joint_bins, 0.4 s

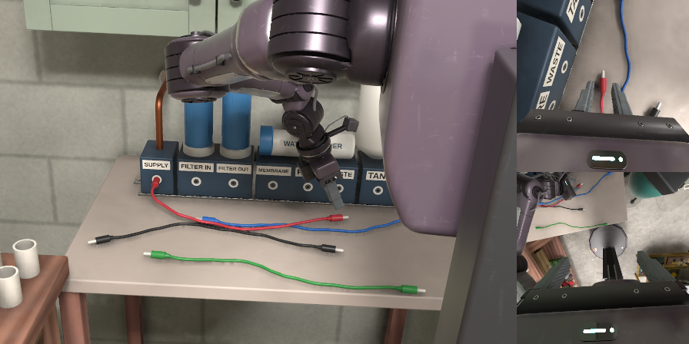R joints 163 -3 -116 82 -80 76 163, 373 44 588, 0 0 -100, 0 -100 0, 110. L joints 59 40 -79 71 -55 -1 43, 566 175 55, 15 -38 -91, -93 -36 0, 28. Torso joints 846. Base. Camera -613 203 686, 89 10 -44, 14 -99 4

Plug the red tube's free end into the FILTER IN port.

128 128 128 128 128 128 128 255 122 123 126 121 135 123 129 65 128 128 128 128
